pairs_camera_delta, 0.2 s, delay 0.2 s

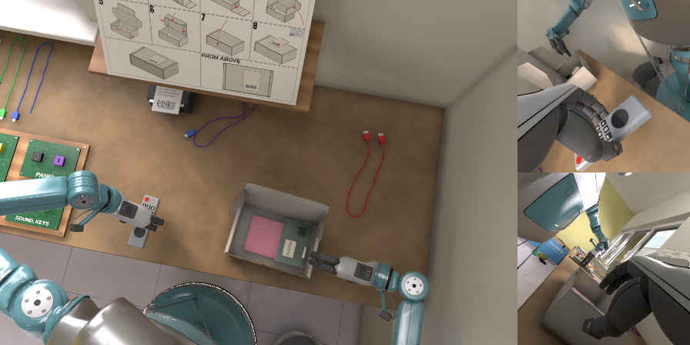R 163 232 1165, -58 -4 81, -74 -39 -55, 55, tips 15 12 125, 21 82 125, 4 82 125. L -306 133 1223, -1 25 97, -96 -28 6, 39, tips 15 -19 124, 21 -73 126, 4 -74 125. Base. Camera 1286, 0 -22 -98

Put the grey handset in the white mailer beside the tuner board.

R: position x=+0 y=+0 z=+0 grip=-1 thumb thumb_x=+0 thumb_y=+0 thumb_z=+0 index index_x=+0 index_y=+0 index_z=+0 middle middle_x=+0 middle_y=+0 middle_z=+0 | L: position x=+15 y=+2 z=-8 rotation rx=-0.1 ry=+0.0 rz=+0.0 grip=-15 thumb thumb_x=+1 thumb_y=-14 thumb_z=-3 index index_x=+0 index_y=+8 index_z=-1 middle middle_x=+0 middle_y=+5 middle_z=-1 | base forward=+0 left=+0 turn_left=+0.0
